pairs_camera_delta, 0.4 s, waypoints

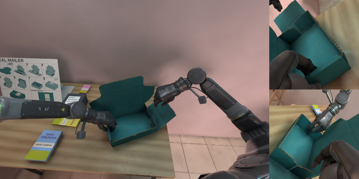R 131 81 595, -17 60 78, -96 9 -27, 11, tips 15 28 125, 15 65 125, 6 43 74, -10 40 66, -22 39 60. L -138 214 605, 0 73 69, -95 21 -23, 4, tips 15 -40 124, 24 -60 125, 6 -59 124, -10 -44 57, -22 -41 52. Base. Camera 612, 0 -73 -68

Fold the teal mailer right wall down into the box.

R: position x=+30 y=-19 z=-4 rotation rx=-12.7 ry=-3.5 rz=-0.4 grip=+1 thumb thumb_x=+0 thumb_y=+0 thumb_z=-1 index index_x=+0 index_y=+0 index_z=+0 middle middle_x=+0 middle_y=+0 middle_z=+0 ring ring_x=+0 ring_y=+0 ring_z=+0 little little_x=+0 little_y=+0 little_z=+0 | L: position x=-1 y=+8 z=+4 rotation rx=-0.6 ry=+0.0 rz=+0.1 grip=-4 thumb thumb_x=+2 thumb_y=-17 thumb_z=-7 index index_x=-1 index_y=+6 index_z=-2 middle middle_x=+0 middle_y=+7 middle_z=-3 ring ring_x=+0 ring_y=+1 ring_z=+0 little little_x=+1 little_y=+1 little_z=+1 | base forward=+0 left=+0 turn_left=+0.0
